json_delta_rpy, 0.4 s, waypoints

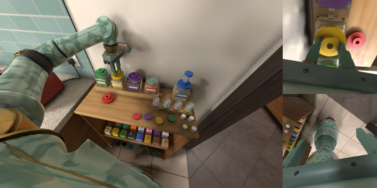R 299 -340 323, 0 -1 -100, -49 -87 1, 110. L 497 378 142, 0 0 -100, -99 -12 0, 37. Base. Head 27 48. Camera 147 36 463, 59 31 -74, 46 -89 0

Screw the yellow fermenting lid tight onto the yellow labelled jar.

{"right": {"position": {"x": 0.4, "y": 0.0, "z": -0.1}}, "left": {"position": {"x": 0.8, "y": 0.1, "z": 1.0}, "rotation": {"roll": 0.0, "pitch": 0.0, "yaw": 0.1}, "grip": 0.47}, "base": {"forward": -0.1, "left": 0.1, "turn_left": 0.0}, "head": {"pan": -0.1, "tilt": 0.0}}
